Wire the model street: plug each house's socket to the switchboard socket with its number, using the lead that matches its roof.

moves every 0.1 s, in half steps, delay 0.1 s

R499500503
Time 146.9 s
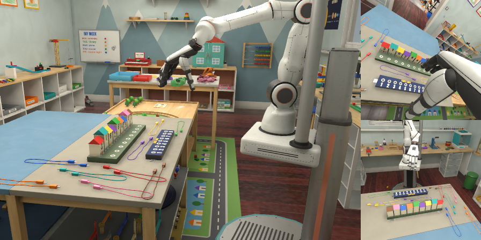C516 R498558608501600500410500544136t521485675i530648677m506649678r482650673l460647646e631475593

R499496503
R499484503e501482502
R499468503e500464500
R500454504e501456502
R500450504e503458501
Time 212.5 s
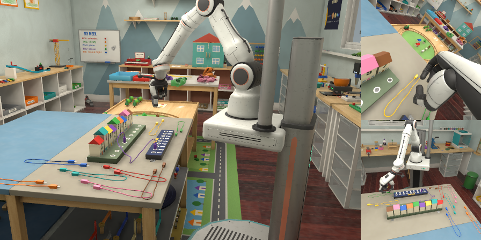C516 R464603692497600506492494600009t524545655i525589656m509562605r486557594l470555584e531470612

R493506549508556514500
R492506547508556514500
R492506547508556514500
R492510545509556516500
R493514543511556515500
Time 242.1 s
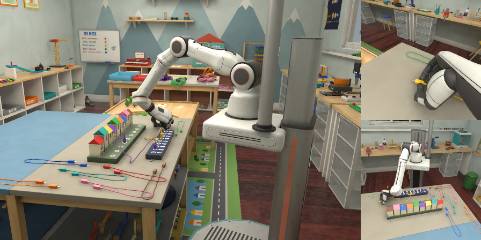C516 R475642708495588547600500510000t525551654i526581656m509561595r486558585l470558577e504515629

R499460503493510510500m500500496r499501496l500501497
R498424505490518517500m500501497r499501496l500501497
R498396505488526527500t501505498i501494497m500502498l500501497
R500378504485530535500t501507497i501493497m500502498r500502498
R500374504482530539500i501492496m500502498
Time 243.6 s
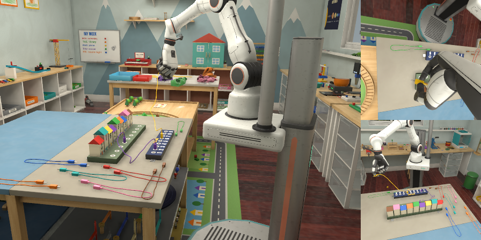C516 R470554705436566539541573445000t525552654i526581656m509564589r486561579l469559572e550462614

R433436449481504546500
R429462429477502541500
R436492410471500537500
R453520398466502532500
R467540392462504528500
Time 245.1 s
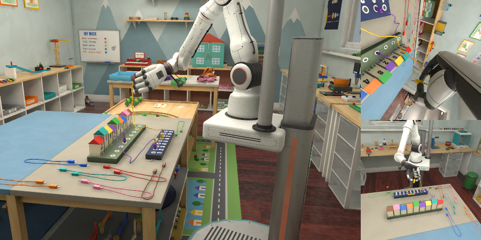C516 R441573623411541521481508402000t524552654i526581656m509564589r486561579l469559572e548458602

R472586418475512498500
R464600435475512494500
R460610454481514491500
R459616466485516491500
R461618471489516490500
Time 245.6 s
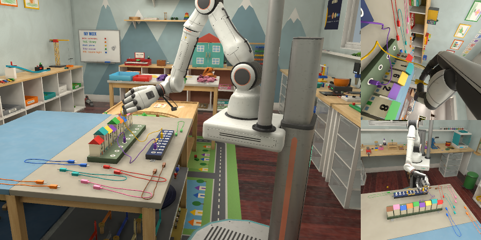C516 R431599607417550524467492406000t524552654i526581656m509564589r486561579l469559572e526470606

R468612477491516491500
R477600484494514492500
R488580492497512493500
R495558498499508492500
R498536501
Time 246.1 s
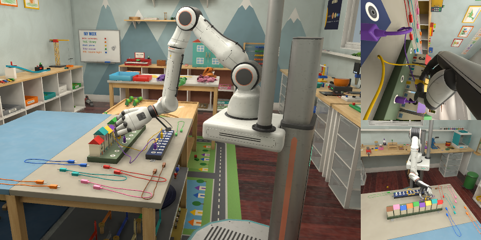C516 R426623604424557532455490411000t524552654i526581656m509564589r486561579l469559572e509485607

R501516502499502498500
Rt501509497i502491496
Rt501505498i501494497
Rt501504499i501495498
hold
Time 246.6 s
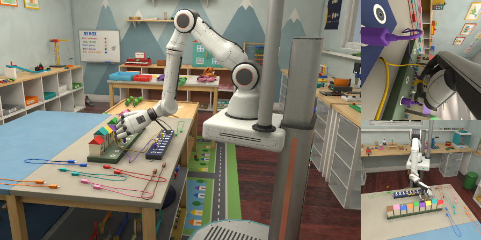C516 R426625604425558532455491411000t525552654i526581657m509564589r486561579l469559572e509486607

hold
R503506501498500501500t500505498
R507508501496500502500
R508510503
R506510504498500501500
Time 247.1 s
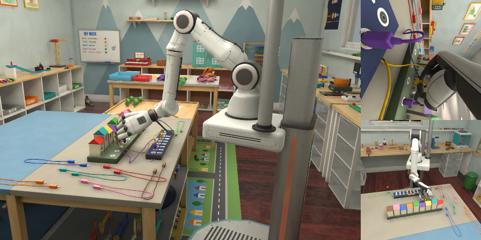C516 R428626604425558531455489412000t524551654i526581657m509564589r486561579l469559572e508487607

R503512503498500501500
R498508505
R494504507498500501500
R494504505
R497508503
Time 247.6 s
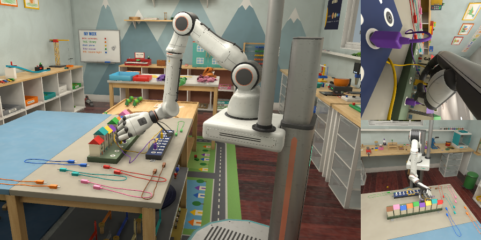C516 R427627604424558531455488412000t524551654i526581657m509564589r486561579l469559572e507489609

R501508502
R503506503
R503506503
R503506501
R504506500i501494497
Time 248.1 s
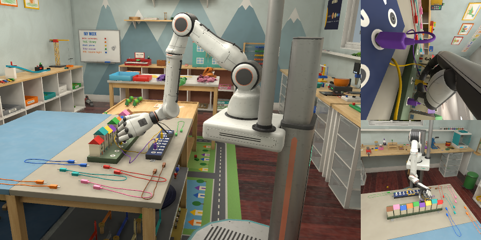C516 R428628604424558531455487412000t524552654i526581657m509564589r486561579l469559572e507490609

R504506500t501506498i501493497
R501508502t501508497i501492496
Ri501491495
Rt502510496i502490495
Rt502511495i502489494
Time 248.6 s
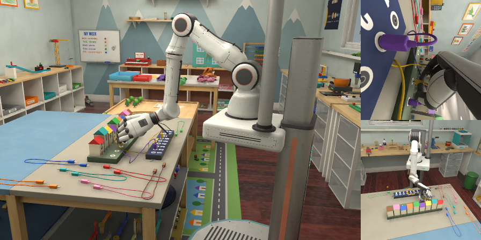C516 R429629604424558531455487412000t523552654i526581657m509564589r486561579l469559572e506490609

hold
hold
hold
R501504502
R503504501
R503506501
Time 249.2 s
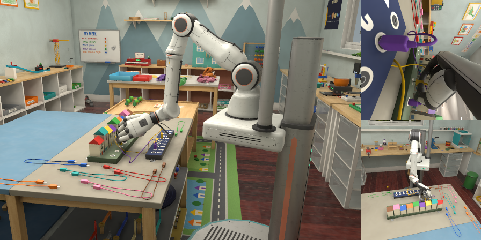C516 R429628604424558531455488412000t523552654i526581657m509564589r486561579l469559572e506490609

hold
R497508503
hold
R499510503
hold
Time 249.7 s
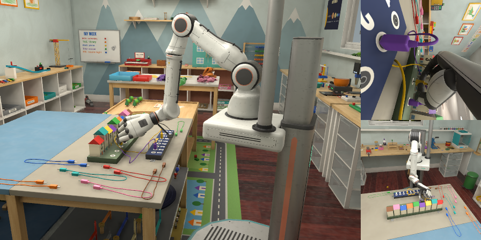C516 R429629604424558531455487412000t523552654i526581657m509564589r486561579l469559572e506491609

R501508502
hold
hold
hold
R498504501t504518492i504482490m500500501r500500501l500500501
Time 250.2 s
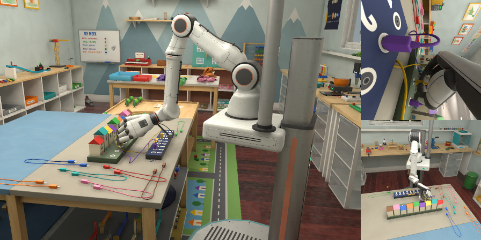C516 R429629604424558531455488412000t523552654i526581657m509564589r486561579l469559572e506491609

Rt505527485i506473483
R498504501502500499500t505528484i504472481
Ri500472481r499501499l501500500
R497506503t506526485i504473482m500500499l501500499
R497510503t507528483i506470480
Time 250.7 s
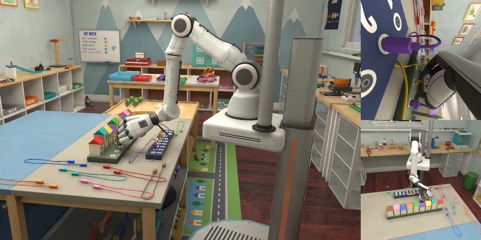C516 R429630603424558531455488412000t522553654i527581657m509564590r485561580l469559573e506491609

R497512503i506470480
R499516503
R499518503t508529483
R499520503
hold
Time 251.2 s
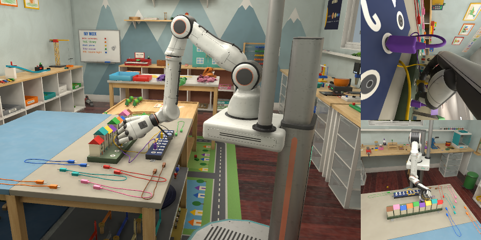C516 R428631604424557531455488412000t520554653i525581658m509564589r485561580l469559572e505493609

R501516502
R501514502
R501510502
hold
hold
R501508502
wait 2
R499502503
